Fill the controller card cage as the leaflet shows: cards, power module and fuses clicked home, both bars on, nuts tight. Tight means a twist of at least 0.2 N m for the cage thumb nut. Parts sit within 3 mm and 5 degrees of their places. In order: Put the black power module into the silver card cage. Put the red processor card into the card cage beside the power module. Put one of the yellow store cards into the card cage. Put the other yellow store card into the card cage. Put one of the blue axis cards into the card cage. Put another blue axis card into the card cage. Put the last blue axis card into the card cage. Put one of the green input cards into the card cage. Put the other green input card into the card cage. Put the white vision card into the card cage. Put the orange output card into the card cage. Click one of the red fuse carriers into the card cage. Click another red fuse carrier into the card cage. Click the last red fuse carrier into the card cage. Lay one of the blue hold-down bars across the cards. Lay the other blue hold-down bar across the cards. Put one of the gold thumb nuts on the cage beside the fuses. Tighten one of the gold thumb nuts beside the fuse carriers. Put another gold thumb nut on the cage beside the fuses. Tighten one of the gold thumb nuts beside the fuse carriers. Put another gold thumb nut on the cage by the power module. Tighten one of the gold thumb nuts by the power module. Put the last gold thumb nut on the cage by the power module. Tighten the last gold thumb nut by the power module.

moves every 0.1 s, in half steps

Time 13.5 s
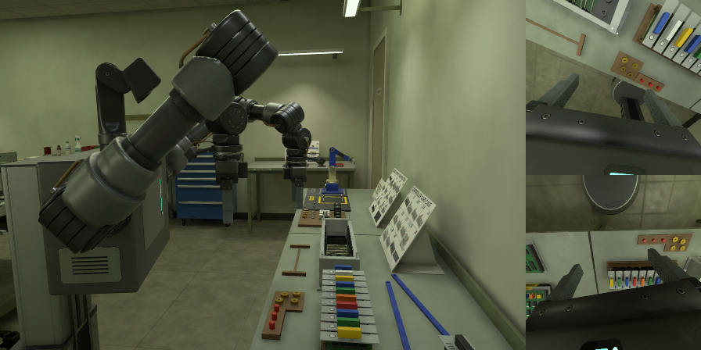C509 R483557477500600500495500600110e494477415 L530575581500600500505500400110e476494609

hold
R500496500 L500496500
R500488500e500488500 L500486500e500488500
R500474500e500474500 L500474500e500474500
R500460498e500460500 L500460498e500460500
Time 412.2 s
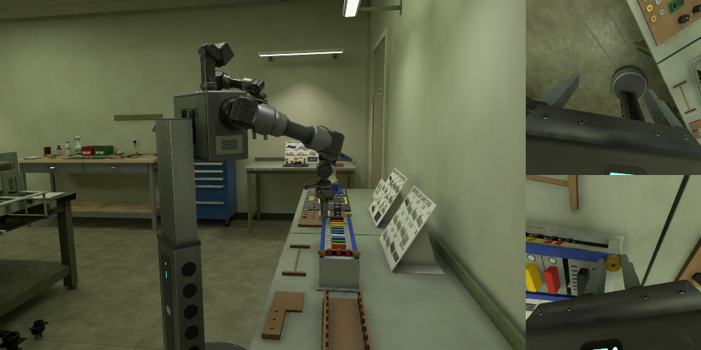C509 R572620717500600500480500598026e570531661 L497535823500600500554500416110e436452820

hold
hold
R500500500500500500510
R500500500500500500508
hold
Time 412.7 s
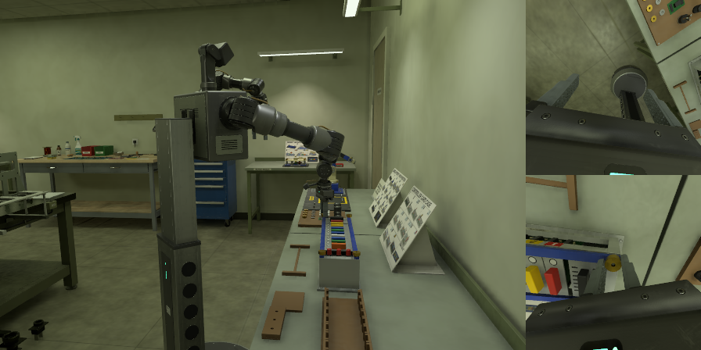C509 R572620717500600500481500598030e570531661 L497535823500600500554500416110e436452820

hold
R500500500500492500500
R500500500500454500500
R500500500500412500500
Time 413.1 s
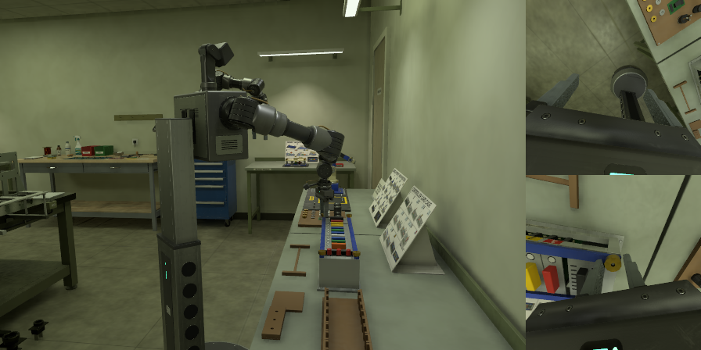C509 R572620717500600500470500595034e570531661 L497535823500600500554500416110e436452820

R500500500500386500500e508470504
R498500498500380500500
R500498500500380500500
R500498500500380500500
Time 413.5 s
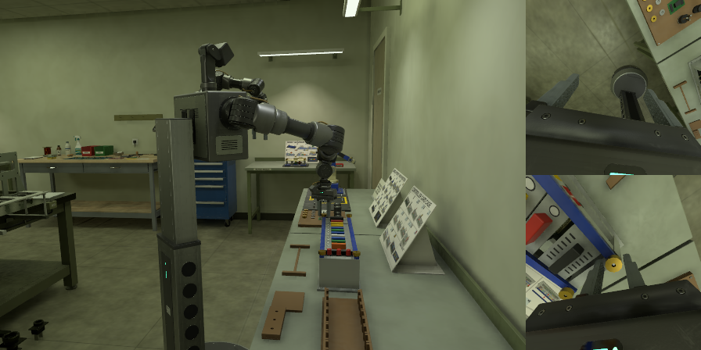C509 R572620717500600500411500545034e571525662 L497535823500600500554500416110e436452820

R500500500500380500500
R500500498500380500500e504468510
R500500500500382500500
R500498500500380500500
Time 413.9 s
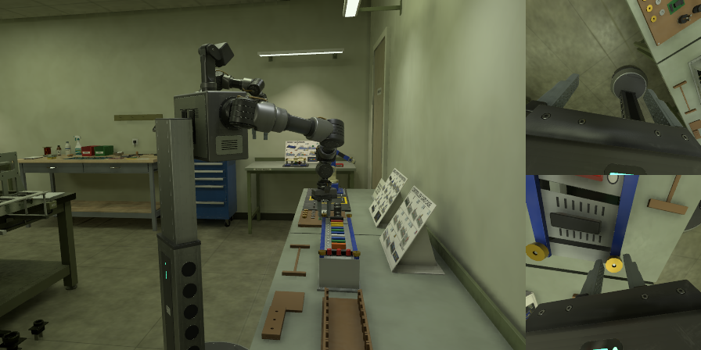C509 R572620717500600500406500465034e572520664 L497535823500600500554500416110e436452820

R498500500500380500500
R500498500500380500500e499468518
R500498500500380500500
R500498500500380500500
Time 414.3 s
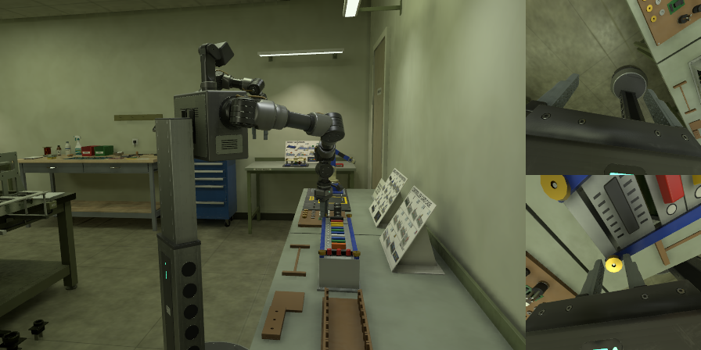C509 R572620717500600500461500408034e572514668 L497535823500600500554500416110e436451821

R500500498500380500500
R500500500500380500500e498484508
R498500500500380500500e498492508
R500500500500380500500e500498500
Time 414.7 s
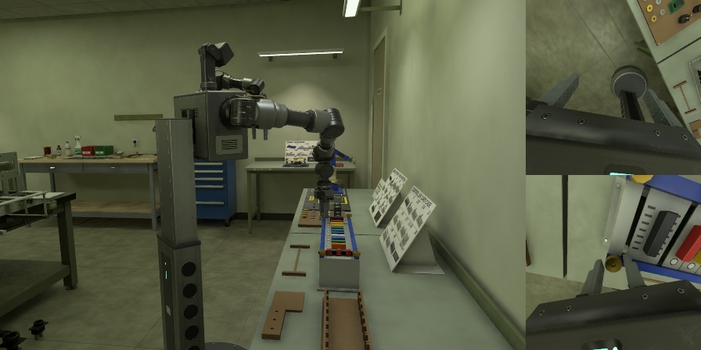C509 R572620717500600500542500409034e571511670 L497535823500600500554500416110e436452821

R502498500500380500500e500498500
R500500500500380500500e500502500
R500500500500380500500e500498498
R500500500500382500500e500498498
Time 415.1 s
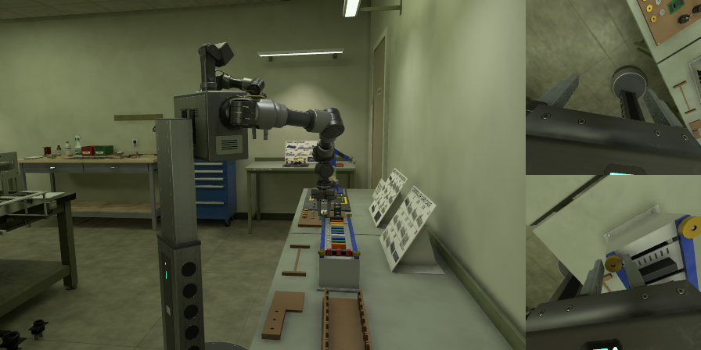C509 R572620717500600500595500469034e571511670 L497535823500600500554500416110e436452820

R500500500500380502500e500500498
R500498500500380502500e500500498
R500500498500380500500e500498500
R500500500500380500500e500500498
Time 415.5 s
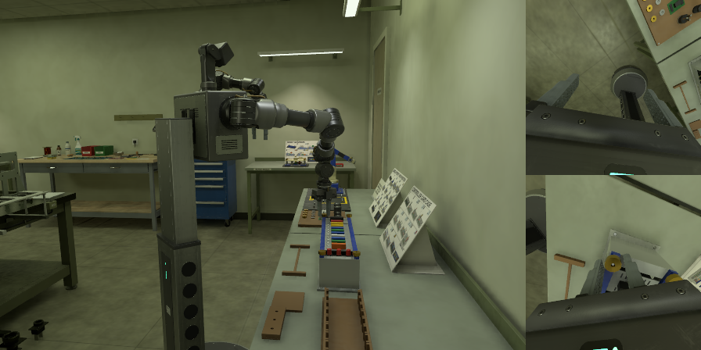C509 R572620717500600500588500548034e571510670 L497535823500600500554500416110e436452820

R500500500500380500500
R500500500500388500500
R500498500500426500500
hold
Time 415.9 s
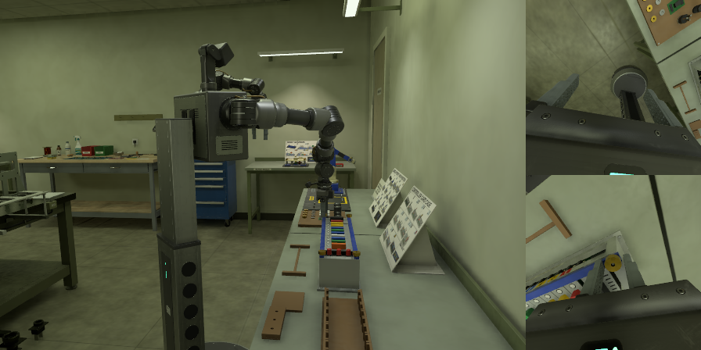C509 R572620717500600500535500594034e571508672 L497535823500600500554500416110e436452820

R500500500500494500500
R500500498500500500466
hold
hold
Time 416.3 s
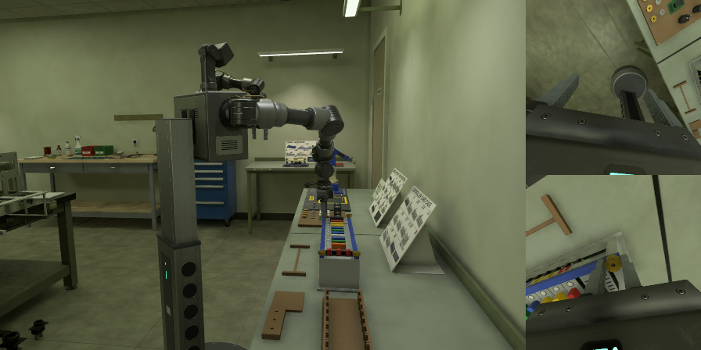C509 R572620717500600500532500595026e571508672 L497535823500600500554500416110e436452820

hold
R500500500500508500500
R500500500500546500500
R500500500500588500500
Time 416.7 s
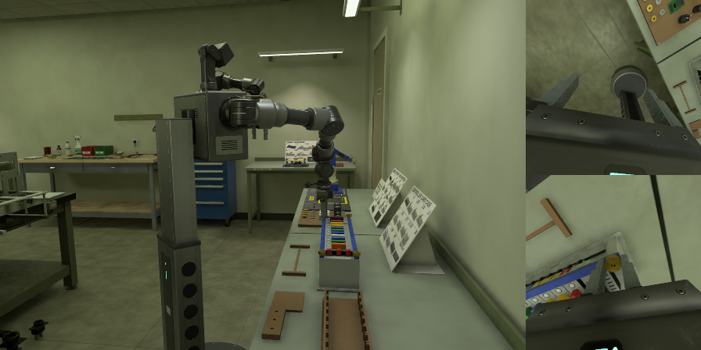C509 R572620717500600500542500591026e571509672 L497535823500600500554500416110e436452820

R500500500500614500500
R500500500500620500500
R500500500500620500500
R500500500500620500500
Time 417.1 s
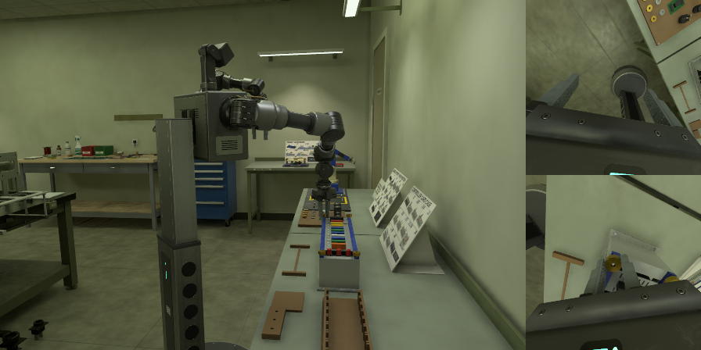C509 R572620717500600499594500534026e572515668 L497535823500600500554500416110e436452820

R500500500502620500500
R500500500502620500500
R500500500500622500500
R502500500500622500500
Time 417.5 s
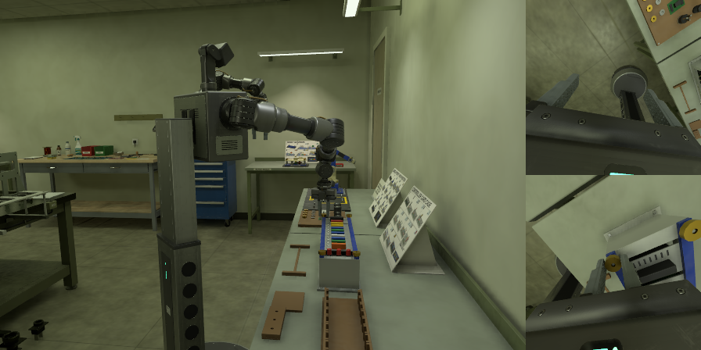C509 R572620717500600500588500453026e572521664 L497535823500600500554500416110e436452820

R502500500500620500500
R502500500500618500500e496522492
R502500500500620500500
R502500500500620500500
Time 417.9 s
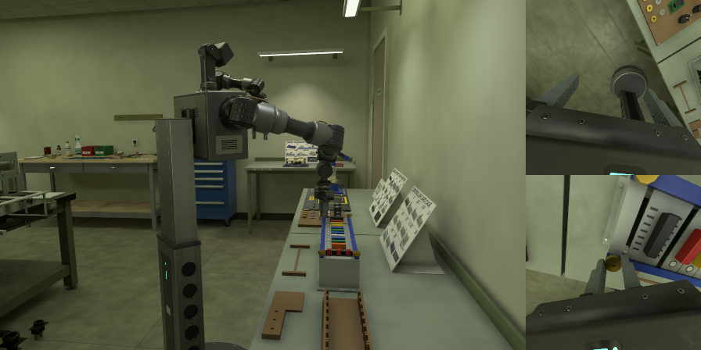C509 R572620717500600500526500404026e571526662 L497535823500600500554500416110e436452821

R502500500500620500500e498512500
R502500500500620500500e502496502
R502500500500620500500
R502500500500620500500e500500502
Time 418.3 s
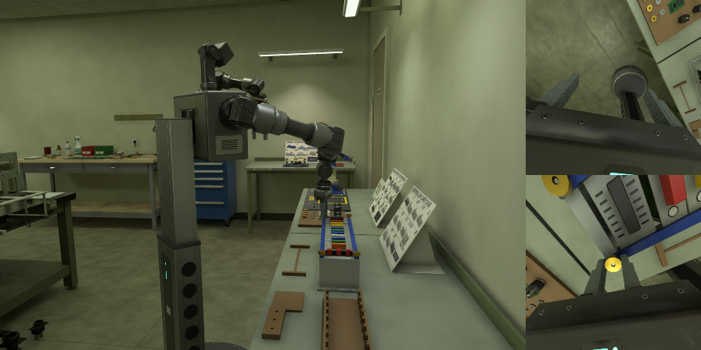C509 R572620717500600501447500415026e571528661 L496535823500600500554500416110e436452820

R502500500498620500500e498500502
R502500500498618500500e500492504
R502500500500620500500e500498502
R502500500500620500500e500498504
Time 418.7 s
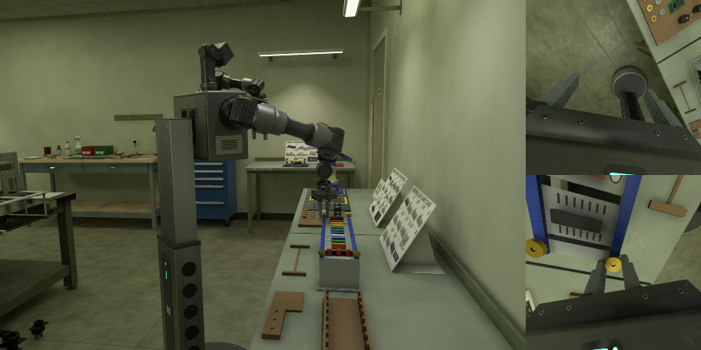C509 R572620717500600500402500481026e571527661 L497535823500600500554500416110e436452820

R502500500500620500500e500502500
R500500500500476500500e500500500
hold
hold
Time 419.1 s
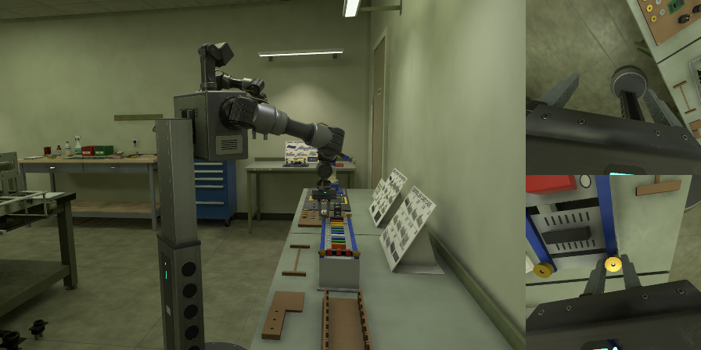C509 R572620717500600500400500496026e571528661 L497535823500600500554500416110e436452820

hold
hold
R500500500500522500500
R500500500500542500500e500500500
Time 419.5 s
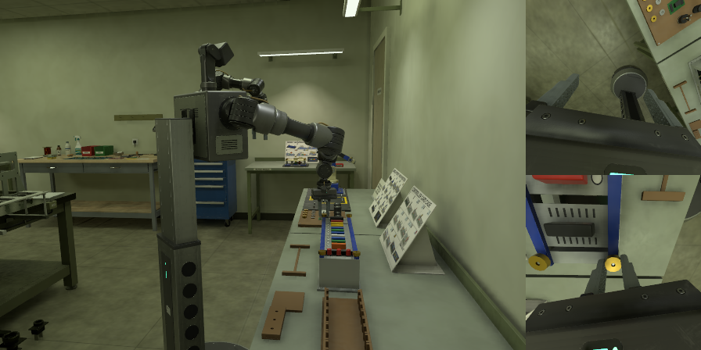C509 R572620717500600500400500494025e571528661 L497535823500600500554500416110e436452820

R500500500500554500500e502492500
R500500500500552500500
R500500500500536500500
hold
